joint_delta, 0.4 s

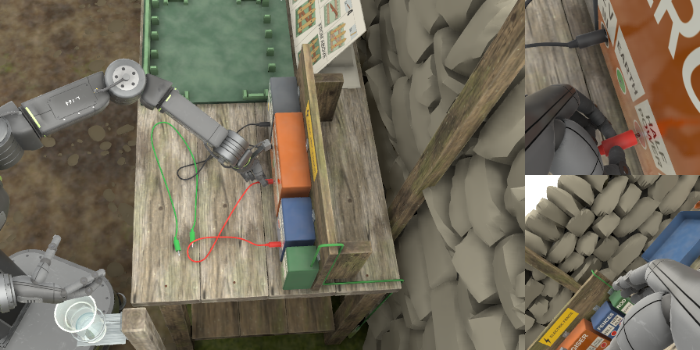R joints 98 43 -62 141 54 -69 162, 400 22 452, 21 97 -14, 94 -23 -23, 81, tips 13 -10 103, 18 89 104, 3 90 105, -11 90 102, -24 88 86. L joints 94 59 -119 70 -97 49 -27, 617 479 55, 69 -28 -67, 35 -68 64, 2, tips 15 -28 90, 15 -48 92, 6 -38 53, -9 -36 47, -18 -35 43. Torso joints 687. Base. Camera 772 -195 1436, -11 45 -89, 94 35 6

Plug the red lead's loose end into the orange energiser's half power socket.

R498499498496498503497500 L485473509448517491482498t505475482i507525477m500500500r500500500l500500500 B500500500
